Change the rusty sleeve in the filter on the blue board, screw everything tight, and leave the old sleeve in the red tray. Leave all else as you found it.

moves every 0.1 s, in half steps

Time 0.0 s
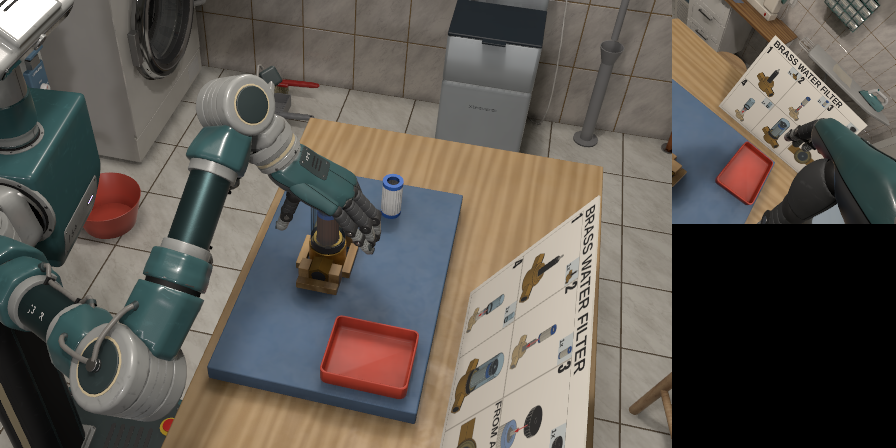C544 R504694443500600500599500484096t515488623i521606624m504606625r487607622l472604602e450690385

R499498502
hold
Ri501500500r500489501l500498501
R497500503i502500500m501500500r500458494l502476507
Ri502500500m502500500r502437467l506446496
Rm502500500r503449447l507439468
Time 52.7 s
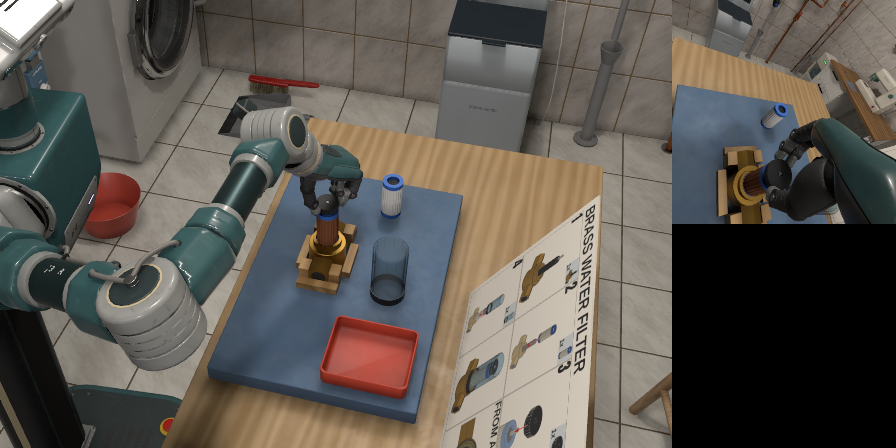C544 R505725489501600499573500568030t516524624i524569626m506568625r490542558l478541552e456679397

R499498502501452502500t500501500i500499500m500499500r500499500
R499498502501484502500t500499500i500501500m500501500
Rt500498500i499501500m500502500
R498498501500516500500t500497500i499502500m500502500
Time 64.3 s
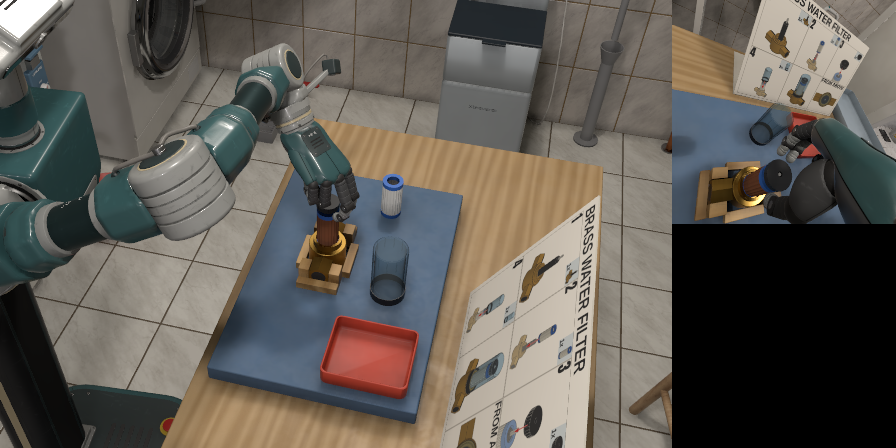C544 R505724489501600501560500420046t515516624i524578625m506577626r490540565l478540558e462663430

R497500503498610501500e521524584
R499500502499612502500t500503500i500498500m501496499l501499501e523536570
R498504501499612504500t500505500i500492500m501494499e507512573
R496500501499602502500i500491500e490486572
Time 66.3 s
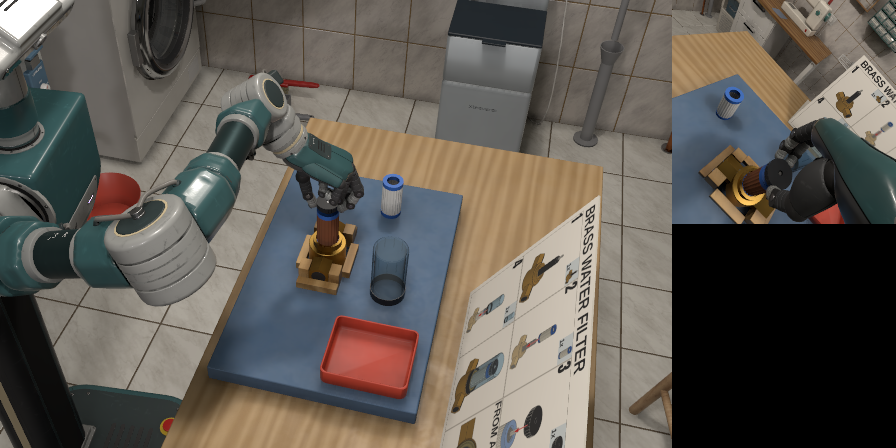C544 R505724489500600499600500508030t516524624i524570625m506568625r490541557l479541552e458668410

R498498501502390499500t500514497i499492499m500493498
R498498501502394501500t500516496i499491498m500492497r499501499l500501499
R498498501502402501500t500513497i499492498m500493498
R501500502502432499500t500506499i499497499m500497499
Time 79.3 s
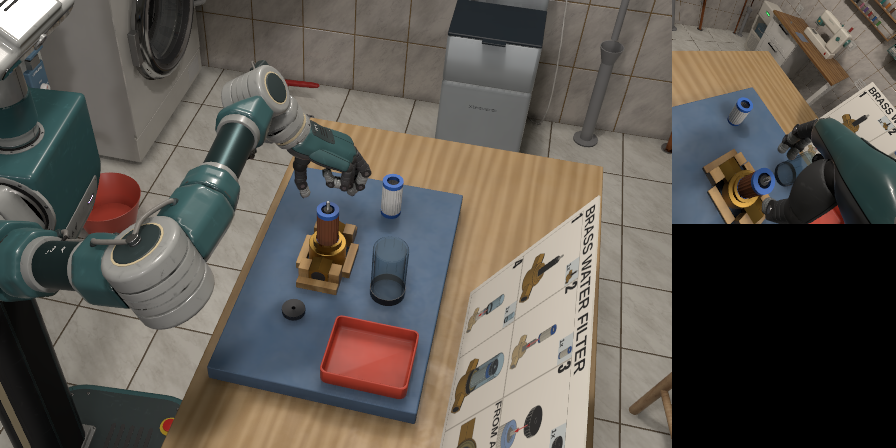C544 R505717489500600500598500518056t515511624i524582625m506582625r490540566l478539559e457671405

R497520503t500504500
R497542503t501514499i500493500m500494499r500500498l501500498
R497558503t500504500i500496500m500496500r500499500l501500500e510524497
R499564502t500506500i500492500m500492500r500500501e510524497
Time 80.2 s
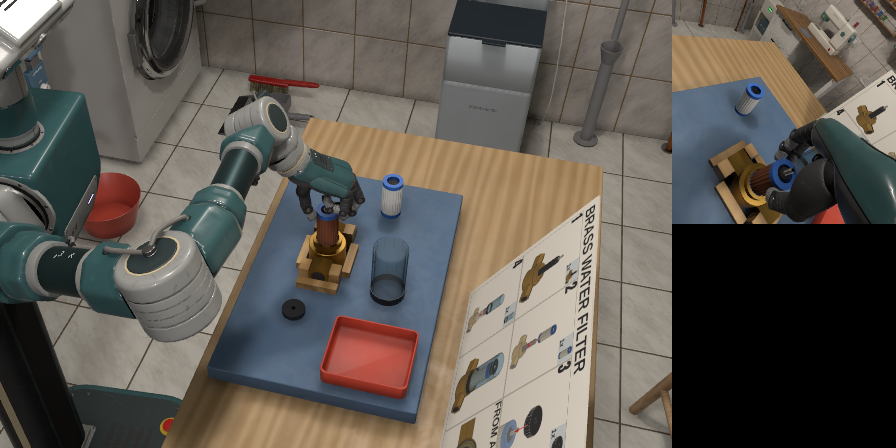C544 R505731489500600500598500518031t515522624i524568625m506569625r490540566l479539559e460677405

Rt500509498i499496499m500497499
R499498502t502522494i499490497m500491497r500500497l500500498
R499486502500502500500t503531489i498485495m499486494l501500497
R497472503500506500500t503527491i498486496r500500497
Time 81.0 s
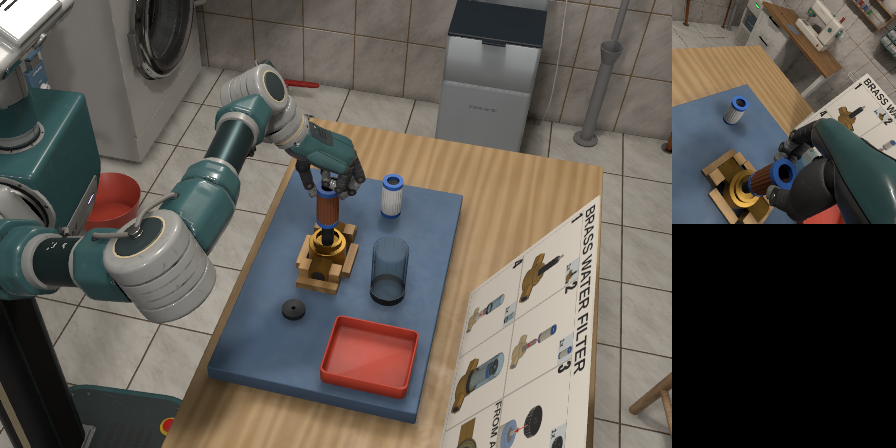C544 R505716489500600500600500509027t515525624i524566625m506568625r490540560l479540554e458670407

R497434503500510500500t501518495i499491497m500491497l500500498
R500438500498510501500t501515497i499492498m500492498r500501497l500501498
R506454479498512501500t501514497i499493498m500493498l500501498
R514474454499512498500t501513497
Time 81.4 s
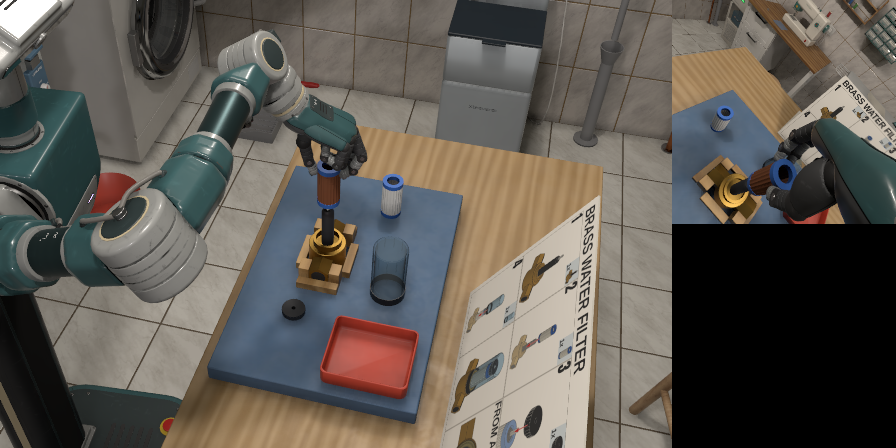C544 R506705486500600500600500501028t515524624i524566625m506568625r490541557l478541552e456665408

R524496420499512498500i499494499r500501499l500501499
R532510397500512500500t500512497m500494498
R535524385500512500500r499502499e466530427
R535532385500512500500e465534431
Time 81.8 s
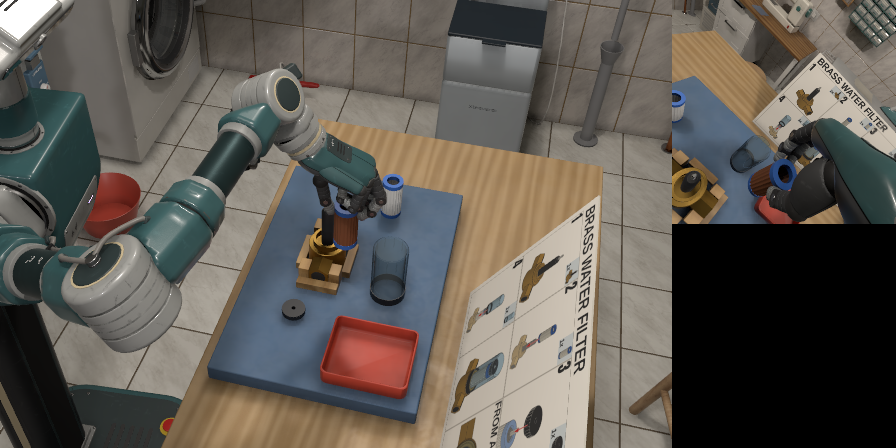C544 R512709464500600500600500492028t515524624i524566626m506568625r490542556l478542551e450669395

R534540390499510498500e467538437
R533548394498510499500
R529562402498512501500t501513497
R527572415500512500500
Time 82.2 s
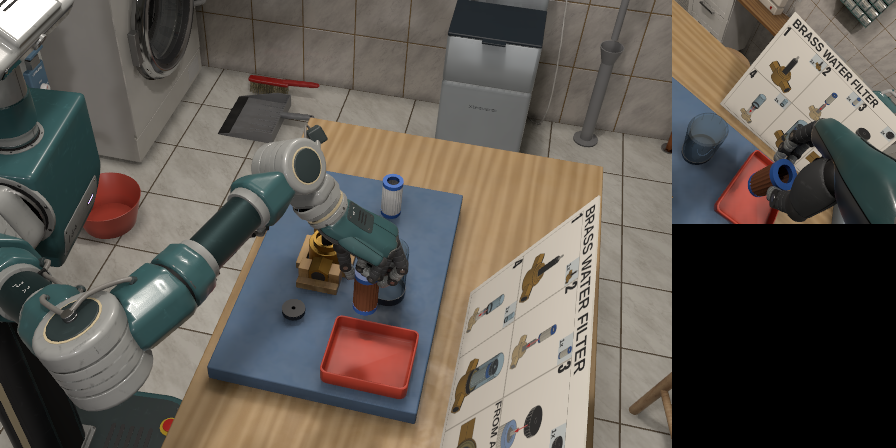C544 R519720442500600500599500484028t515524624i524566626m506568625r490543556l478542551e443677383

R516568443500510500500
R507552473499508498500
R500530494
hold
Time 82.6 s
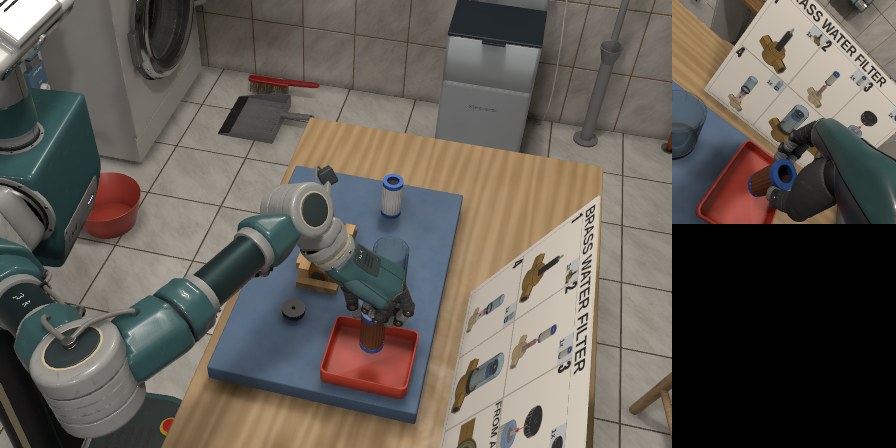C544 R521730437500600500598500480028t515524624i524566626m506568625r490543556l478542551e441683379

hold
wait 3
R501496502t502513497
hold
R499498502
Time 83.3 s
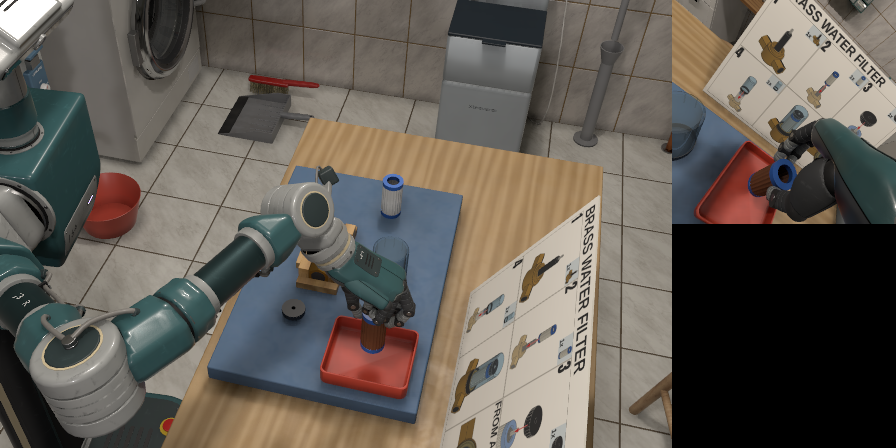C544 R521729436500600500598500480028t515524624i524566626m506568625r490543556l478542551e441683379

hold
hold
R499508502
R499522502
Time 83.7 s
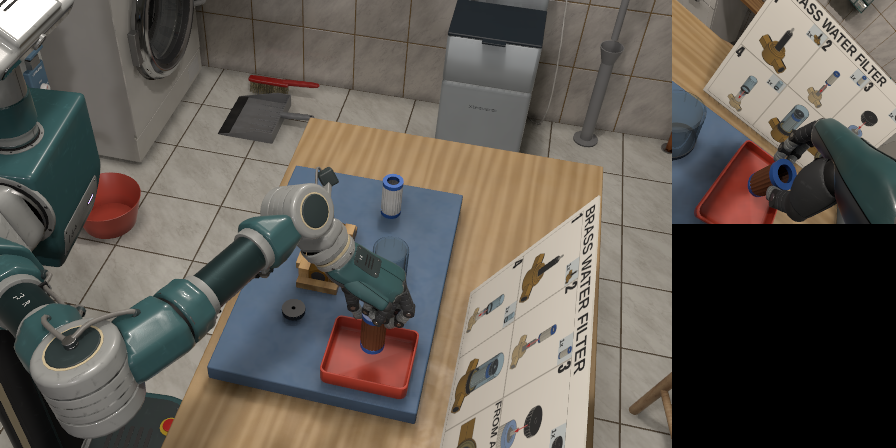C544 R521730436501600500598499480028t516524624i524567626m506568625r490543556l478542551e441684379

R499542502
R497554503
R496544501
R498526501t501511498i499495499m500495498
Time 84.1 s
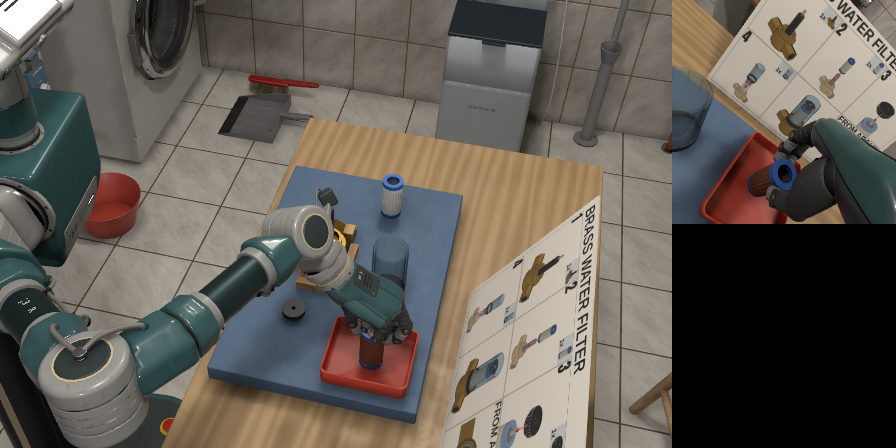C544 R521740436500600500598500480028t516524624i524567626m506568625r490543556l478542551e442688379

Rt500504499i500498499m500498499
R499502502t500499500i500501500m500501500
Rt500499500
Rt500498500i500502500m500502500
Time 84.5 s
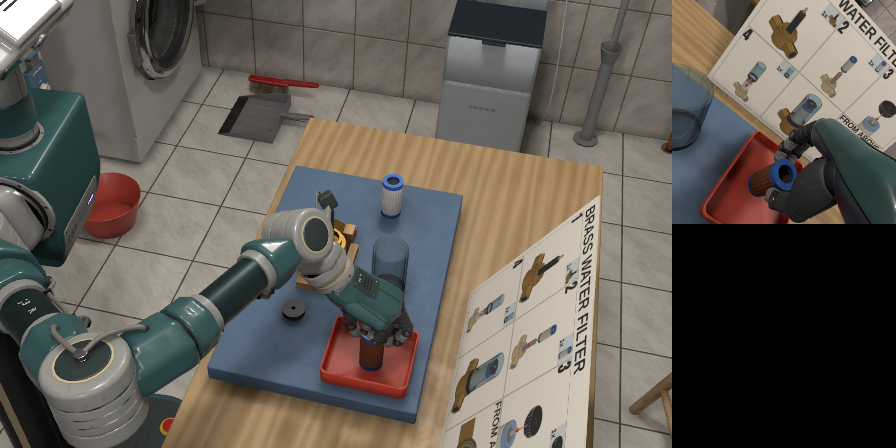C544 R521741436500600500598500480032t515522624i524568626m506569625r490543556l478542551e442688379

Rt500498500i500503500m500503500
Rt500495500i500507500m500506500r500499501l500499501
Rt500490500i500512500m500510500r501497503
Ri500512500m500510500r500498506l501498505
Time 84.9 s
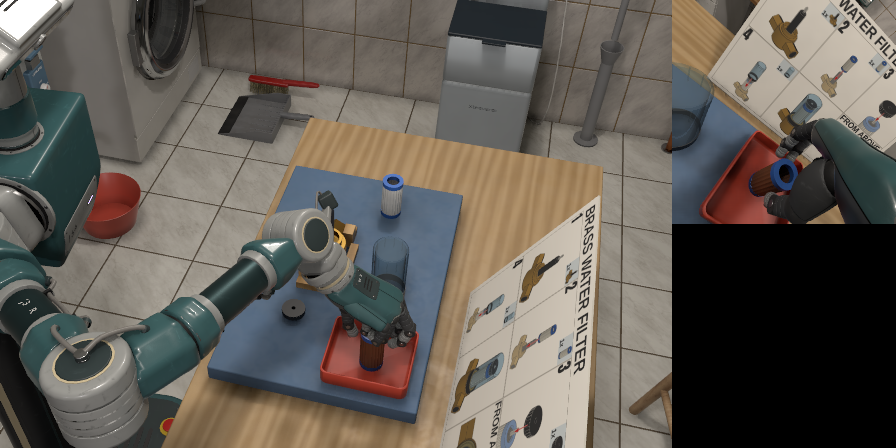C544 R521741436500600500598500480048t515515624i524578626m506578625r490540558l478541552e442688379

Rr500499504l501499504
Ri500503500r500500503l501498504
R499496502r500500502l501499503
R499478502500498500500r500500502
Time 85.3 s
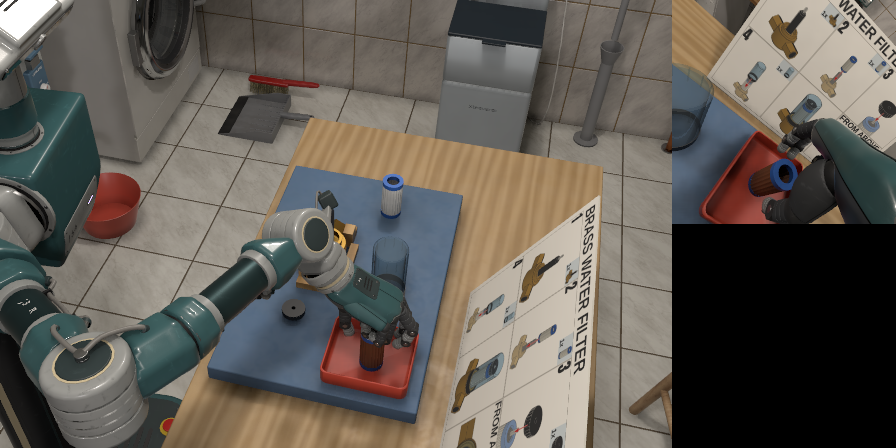C544 R521740436500600500598500480056t515511624i524583626m506582625r490540563l479538557e442688379

R497454505500494500500r500500502l500500502
R500440521500492500500r500500502e504470513
R503442545500488500500r500500502l500500501
R509454579498486501500r500500502l500501501
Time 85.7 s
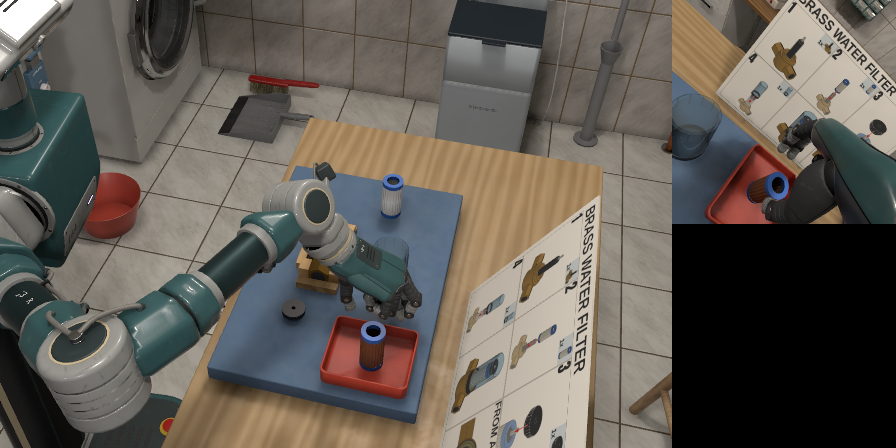C544 R522729442500600500599500487056t515511624i524583626m506582625r490540565l479538559e443683381

R512466603498488501500
R514476617500488500500
R512482619502486499500
R512488619500486500500
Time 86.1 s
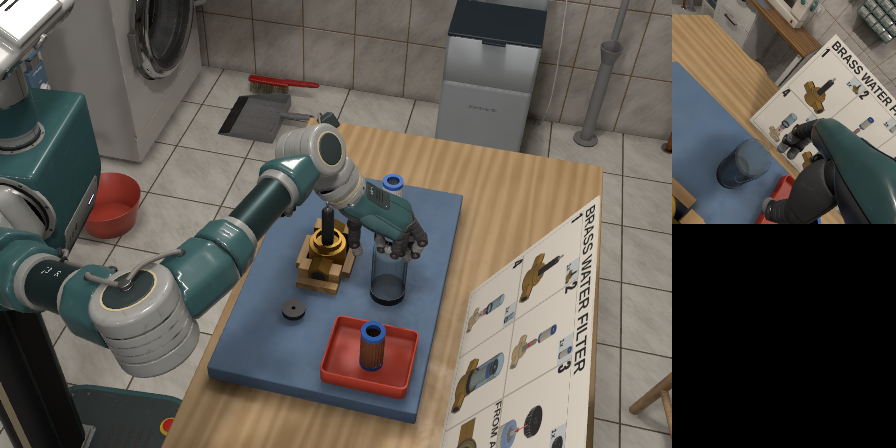C544 R525724466500600500600500496056t515511624i524583626m506582625r490540566l478539559e454679395

R512490619500488500500
R513496621500488500500e545492589
R513500621502486499500e539494591
R512504619502486499500
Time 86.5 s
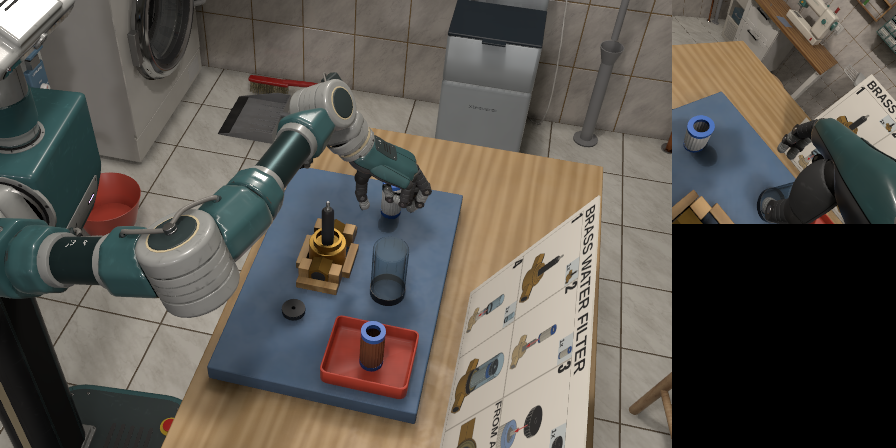C544 R529724491499600500600501506056t515511624i524583626m506582625r490540566l478539559e464677414

R512508619499488498500
R514516617499488498500
R512524611499486498500
R508528583502488499500e517532566
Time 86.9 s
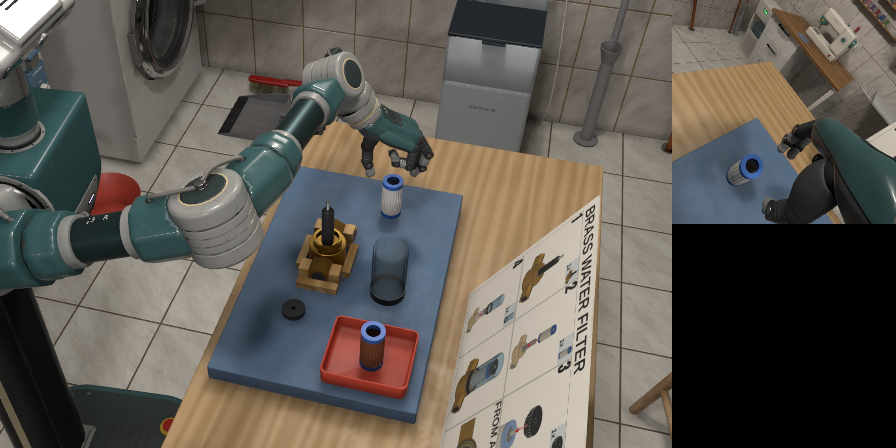C544 R532727514500600499599501515056t515511624i524583626m506582625r490540566l478539559e470679434

R505530551502492499500e515544537
R502520520e510536514
hold
R498500501
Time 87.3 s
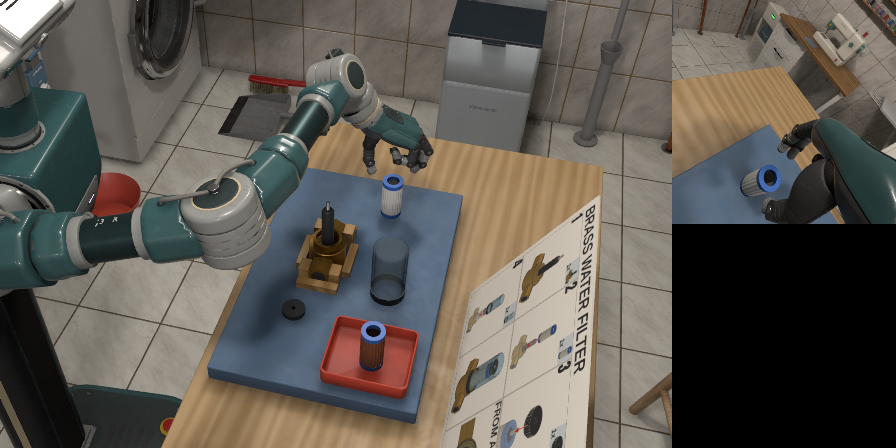C544 R533731518500600500598500518056t515511624i524583626m506582625r490540566l478539559e472685439

hold
R498502501t500502500i500498500m500498500
R500512500500498500500i499499500m500499500
R502528499t500513499i499494499m500494499r500500498l500500499
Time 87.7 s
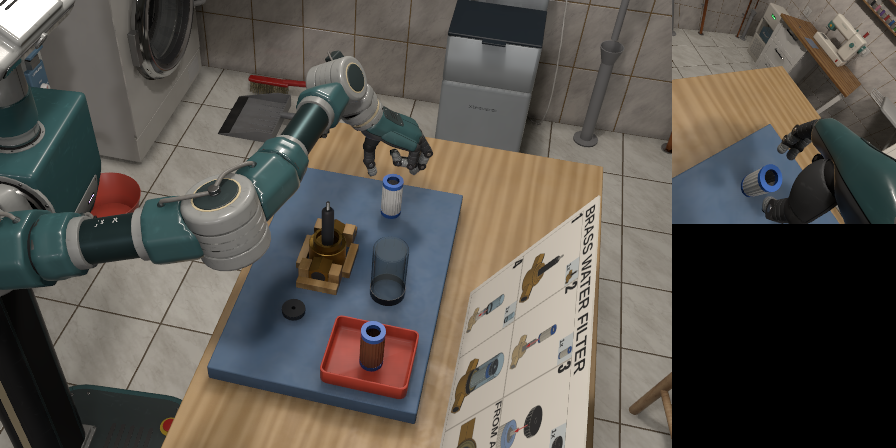C544 R533733518500600500598500518054t515513624i524581626m506581625r490540566l478539559e472686439

R500542500t500503500i500496500m500496500r500501500l501500500
R498550501t500506500i500492500m500492500r500500501
R498536501t500508500i500489500m500489500r500500501l500500501
Rt501511498i500495499m500495499r500500499l500500499
